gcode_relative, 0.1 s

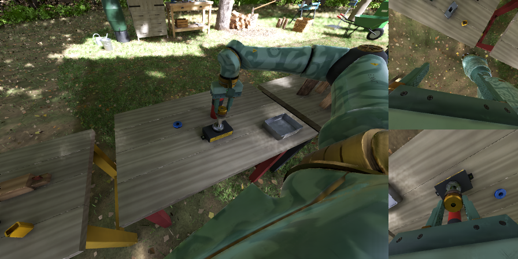R 448 -393 167, -1 0 -100, 43 90 -1, 43. L 331 482 447, 0 0 -100, 0 -100 0, 110. Base. Head -34 49. Camera 153 -44 533, 54 -37 -75, -56 -83 0

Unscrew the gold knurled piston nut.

T1 G91 G1 X0.0 Y0.0 Z0.0 A0.0 B0.0 C12.6 S29.7
